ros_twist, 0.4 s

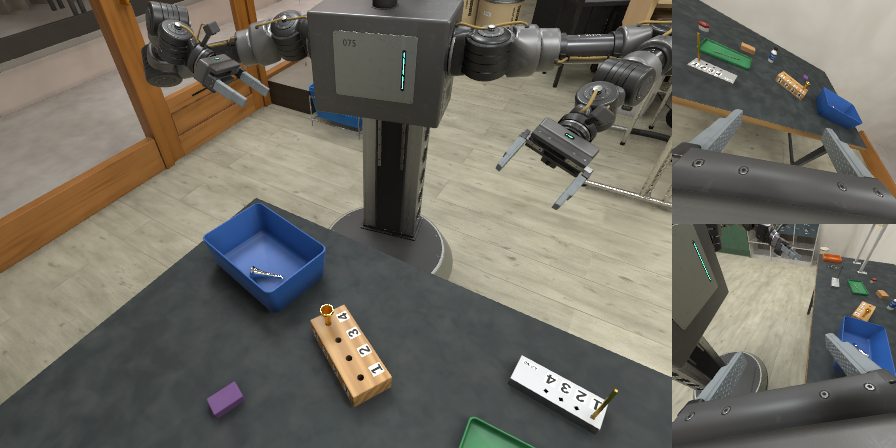R 371 -211 1021, 1 88 -48, 96 13 26, 110. L 426 402 956, 83 -42 -37, -33 -90 28, 110. Camera 1115 328 1434, -66 -32 -68, -38 92 -5

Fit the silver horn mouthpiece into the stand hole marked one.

right_twist: {linear: {x: -0.001, y: -0.001, z: -0.006}, angular: {x: 0.00, y: 0.00, z: 0.00}}
right_gripper: {position: 0.110}
left_twist: {linear: {x: 0.000, y: 0.000, z: -0.006}, angular: {x: 0.00, y: 0.00, z: 0.00}}
left_gripper: {position: 0.110}
